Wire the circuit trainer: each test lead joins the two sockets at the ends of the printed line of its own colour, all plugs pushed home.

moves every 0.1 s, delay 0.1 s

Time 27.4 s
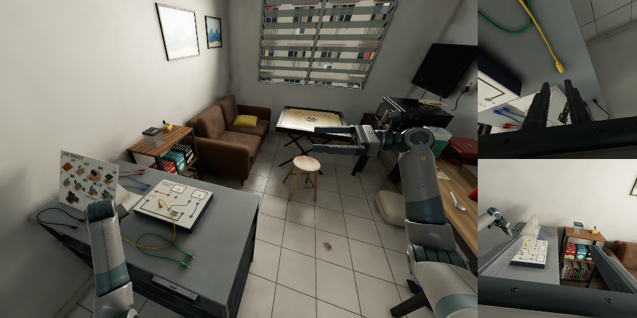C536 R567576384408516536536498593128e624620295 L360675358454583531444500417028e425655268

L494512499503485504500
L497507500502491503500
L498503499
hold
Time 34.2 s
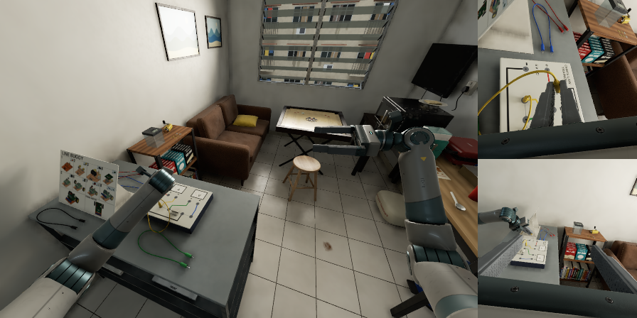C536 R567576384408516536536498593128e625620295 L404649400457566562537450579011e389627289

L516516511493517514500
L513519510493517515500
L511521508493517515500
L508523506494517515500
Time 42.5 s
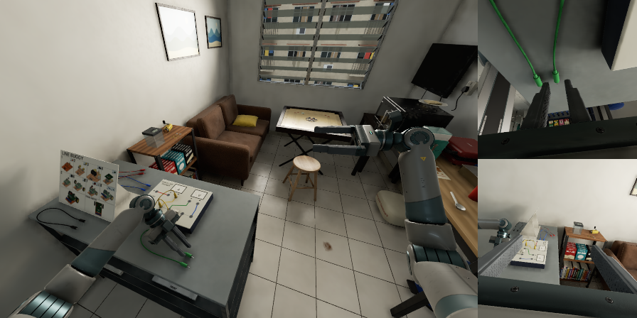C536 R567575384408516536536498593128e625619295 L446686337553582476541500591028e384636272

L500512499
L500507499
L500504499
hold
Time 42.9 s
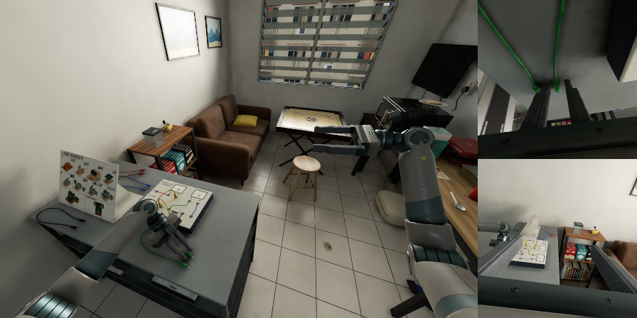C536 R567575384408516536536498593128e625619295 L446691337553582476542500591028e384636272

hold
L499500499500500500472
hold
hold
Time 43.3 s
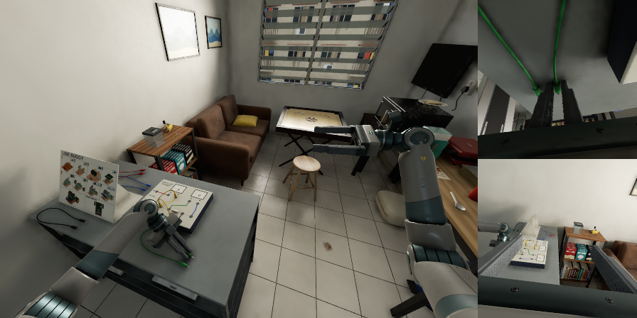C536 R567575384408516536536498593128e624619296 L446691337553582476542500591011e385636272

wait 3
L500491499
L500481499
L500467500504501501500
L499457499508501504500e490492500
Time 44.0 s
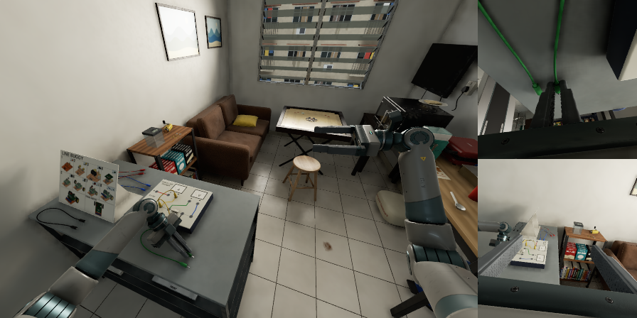C536 R567575384408516536536498593128e625619295 L446687337552582476542500591011e383635272

L499452499513503507500
L499450499516504509500
L498451501518504510500
L496451504518504511500e477474511
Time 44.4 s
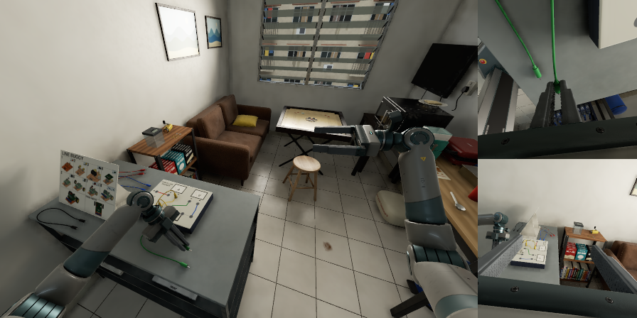C536 R567576384408516536536498593128e625620295 L446671337544589489545489588011e378631271

L493453508518505512500e479470516
L489455514517506513500
L485461520517506513500
L481467526517505513500e489472518
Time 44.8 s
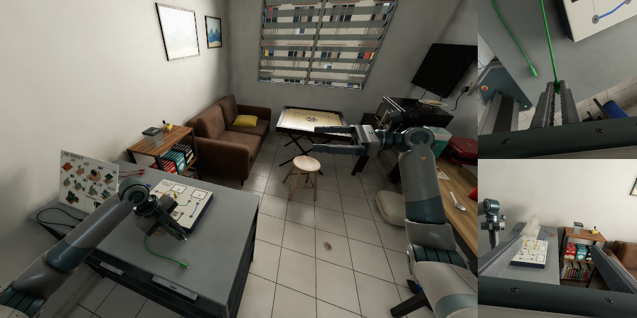C536 R567575384408516536536498593128e625619296 L444656340531595505552479583011e372623275

L476475531517505514500e486469516
L473482535517505515500e488472514
L472489537516505515500
L472494539516505516500
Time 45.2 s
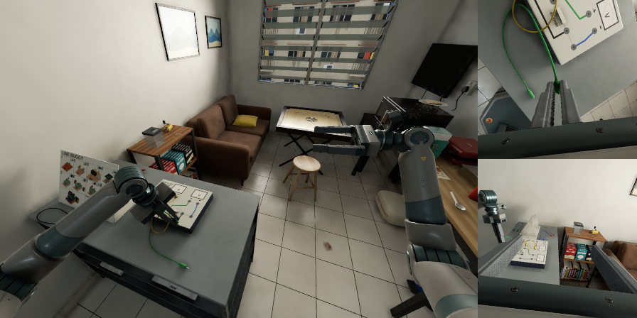C536 R567575384408516536536498593128e625619295 L435646352514596525563472573011e367612282

L472497539515505516500
L472499539515505517500
L471501538515505518500
L471504538514504518500
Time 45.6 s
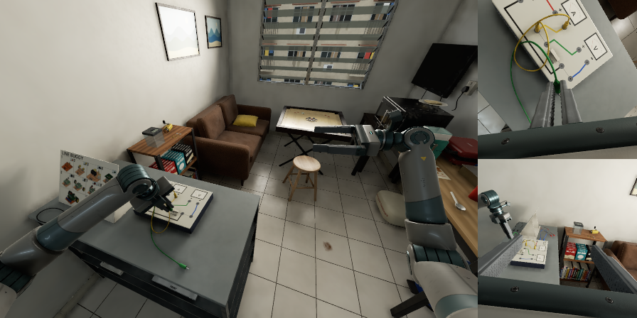C536 R567575384408516536536498593128e625619295 L425646366497591541572473564011e367609284

L472510537514504519500
L474516535513504519500e509512500
L477524531513504519500e512519497
L481532526512503519500
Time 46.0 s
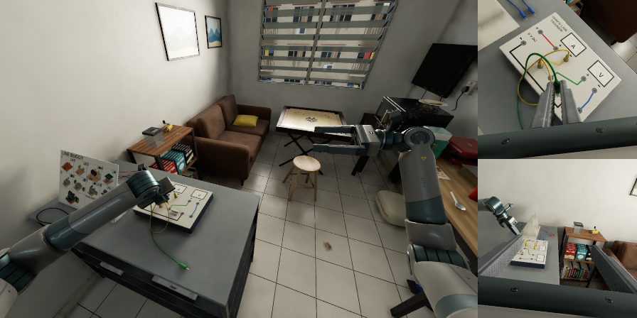C536 R567575384408516536536498593128e625619295 L416650380480581556581481556011e369611284

L485539519512502520500
L490542513512502520500
L495538506510502517500
L498530502508502514500
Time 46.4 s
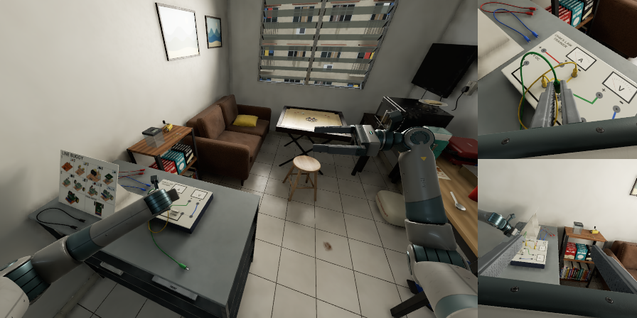C536 R567575384408517536536498593128e625619295 L410663387464565567585494552011e374619282

L500518499
hold
hold
L499500499500500500500
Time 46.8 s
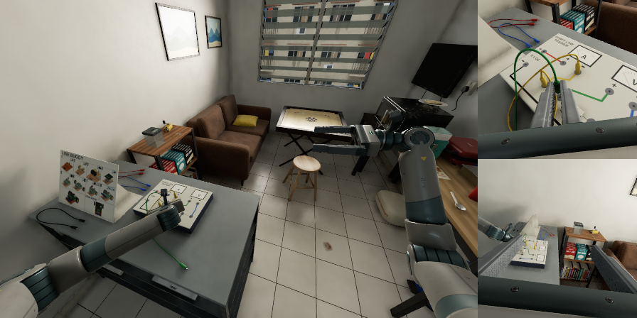C536 R567575384408516536536498593128e625619295 L410670387459558570586499551011e376622281

hold
hold
L500502499
L500505499
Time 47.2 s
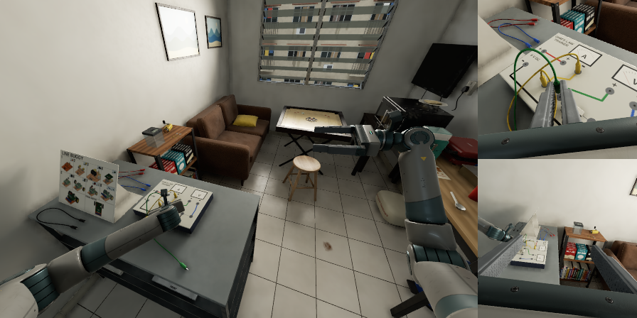C536 R567575384408516536536498593128e625619295 L410670387459558570586500551011e376622281

L500508499
L500508499
L500508499
L500507498
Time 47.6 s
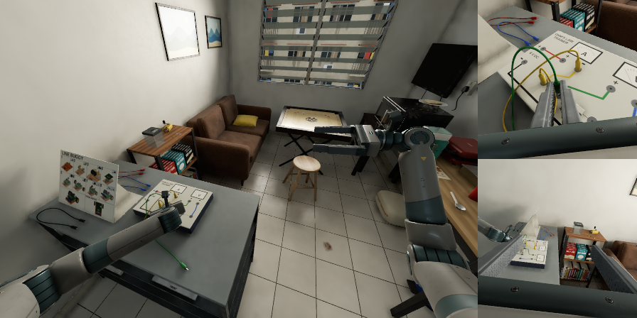C536 R567575384408516536536498593128e625619295 L410672387459558570586500551011e377623281

hold
L499503498
hold
hold
L499505498
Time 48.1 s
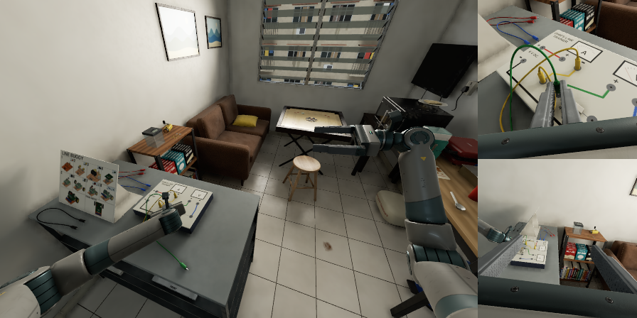C536 R567575384408516536536498593128e624619296 L410673388459557571586499551011e377624281

L499509498
L499512498
L499513498
L499514497
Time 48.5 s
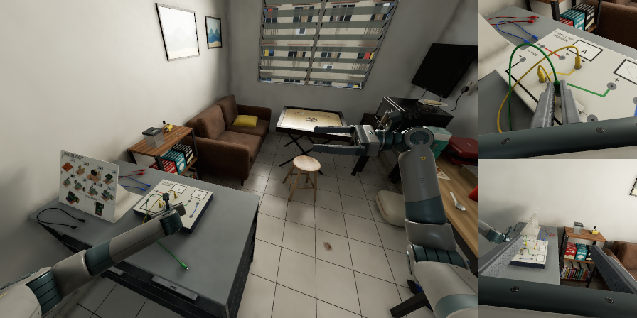C536 R567575384408516536536498593128e624620296 L410675388458556571586499551011e378625281

L499517497
hold
hold
hold
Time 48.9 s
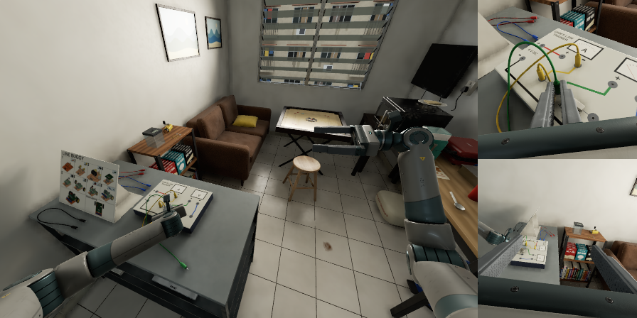C536 R566575385408516536536498593128e624620296 L410676388458555572586499551011e378626281

hold
L499506498498500499500
L500501499499500500513
L500499499500500500500
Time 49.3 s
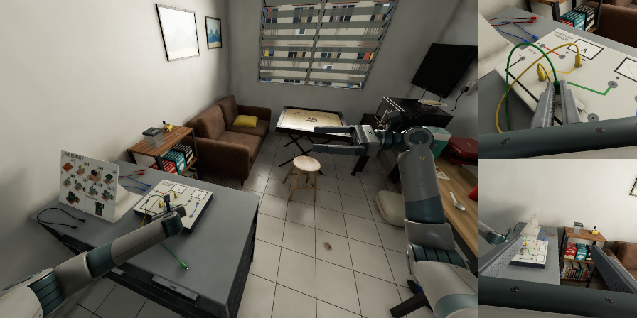C536 R566575385408516536536498593128e624619296 L410676388458555572586499551015e378626281

hold
hold
hold
hold
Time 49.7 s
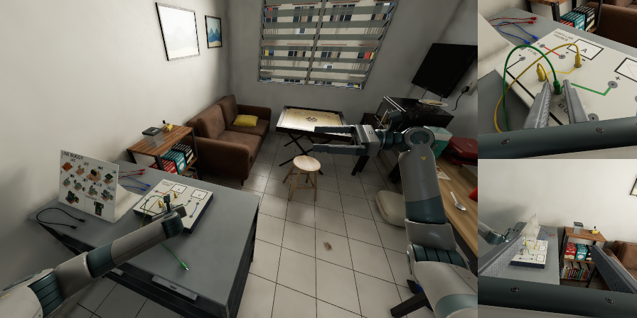C536 R567575384408516536536498593128e625619295 L411676387458555572586499551024e379626280

hold
hold
L505492488500500500504
L510484478499500499500
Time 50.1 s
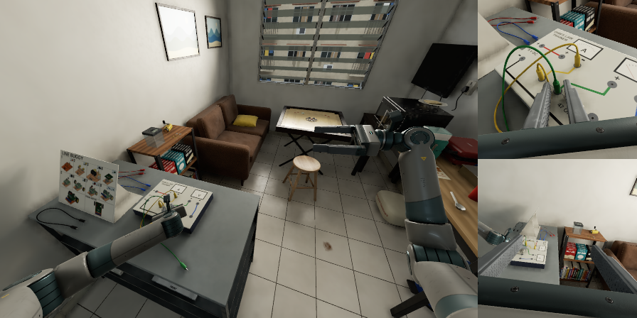C536 R567575384408516536536498593128e625619295 L411676387458555572586499551024e378626280

L514481471497500496500
L514482471494499493500
L513486472491499489500
L512488474488499486500
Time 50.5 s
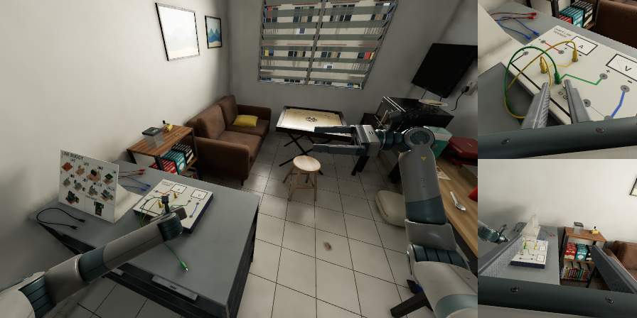C536 R567575384408516536536498593128e625619296 L416670378461561569586497551028e376625278

L511491474486499484500
L512492474486499483500
L512493473485498483500
L512494472485498483500
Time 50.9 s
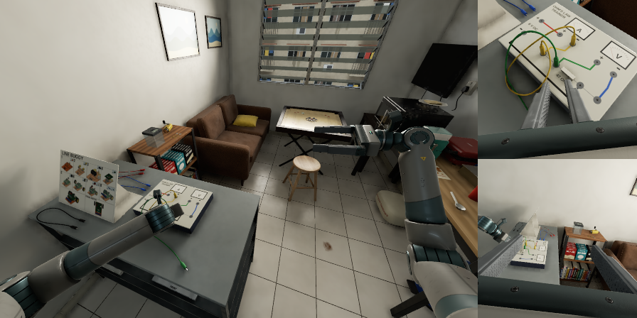C536 R567575384408516536536498593128e625619295 L421667368475579556583488554028e371621277

L512495472484498484500
L512496472484498484500
L511497473484497485500
L511498472484497485500
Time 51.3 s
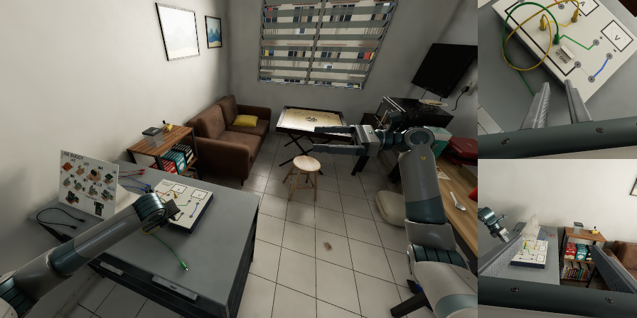C536 R567575384408516536536498593128e625619295 L425666360489590541580483558028e369619276

L511499472483497485500
L512499472483497485500
L512500472483497485500
L512501472483497486500
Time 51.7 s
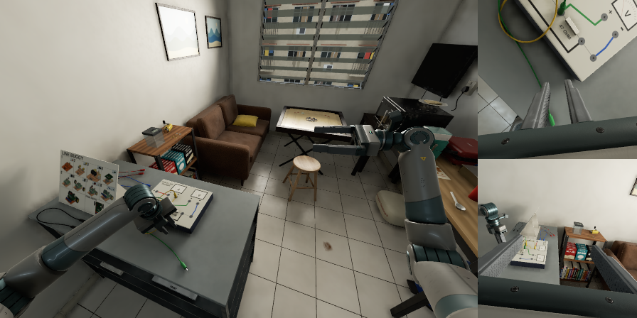C536 R567575384408516536536498593128e625619295 L429665350505597522574482565028e368618275

L512503473482497486500
L512504473482497487500
L512506473481497487500
L512507474481497488500
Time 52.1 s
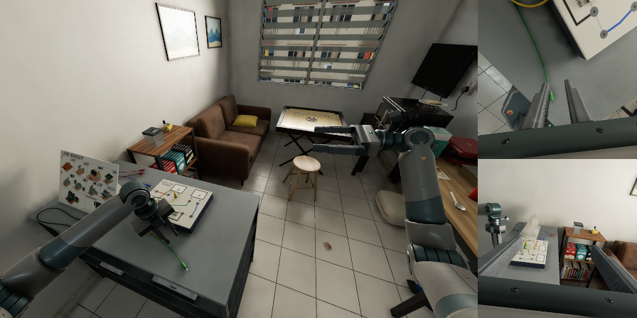C536 R567575384408516536536498593128e625619295 L433667341521598502569484571028e367619274

L512510475481498488500
L512512477482498488500
L511515480481497488500
L510517483481497489500
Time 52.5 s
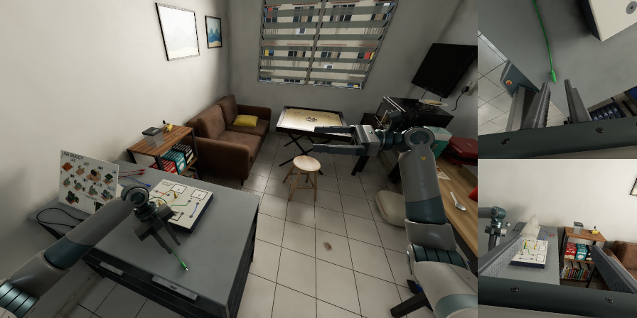C536 R567575384408516536536498593128e625619295 L438671332537590478564492576028e370622274

L508518487484498491500
L506516490487499493500
L503511494
hold
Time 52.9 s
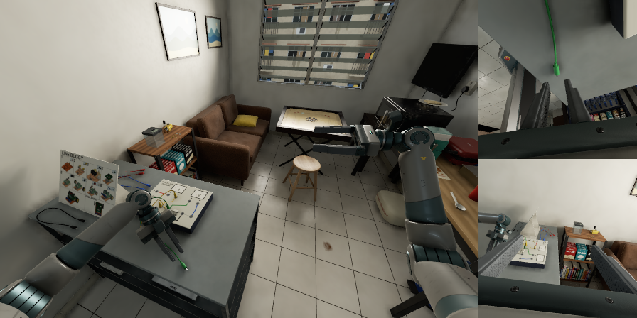C536 R567575384408517536536498593128e625619295 L440677328545582465562499578028e373625274

hold
L499499499500500500500
hold
hold
L503509497500501500500
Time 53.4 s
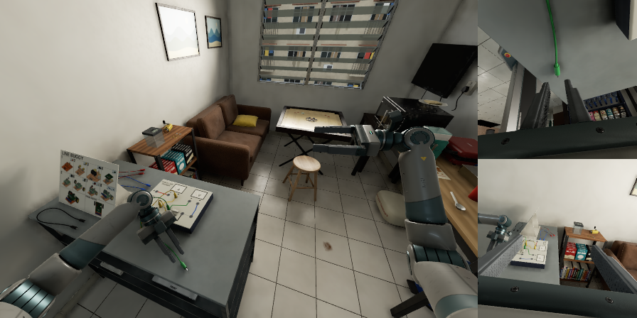C536 R567575384408516536536498593128e625619295 L440677328546581463562500578028e374626275

L507519495501502500500
L508526494501504500500
L507526495501504500500
L504523497
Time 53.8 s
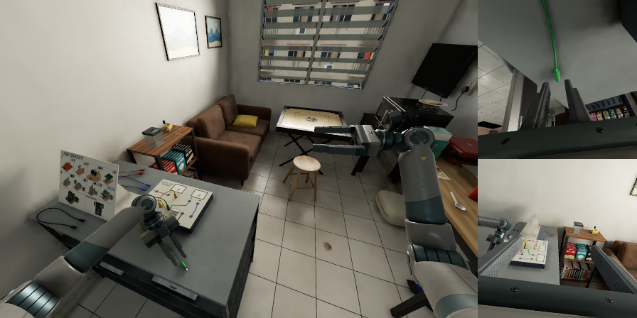C536 R567575384408516536536498593128e625619295 L442684327545581462565500576028e376628275

L502518497
L500512498
L500508499
L500504499
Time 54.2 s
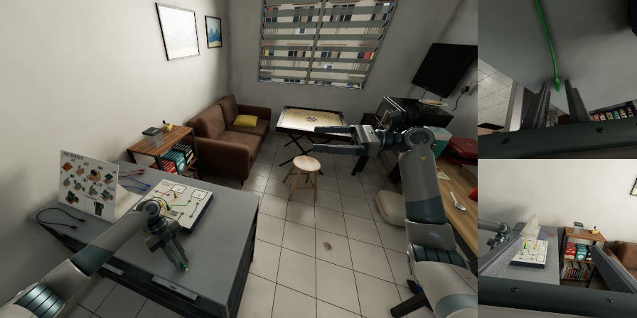C536 R567575384408516536536498593128e625619295 L443690326544581462566500575028e379630274

L500502499
hold
L500500499500500500472
hold
hold
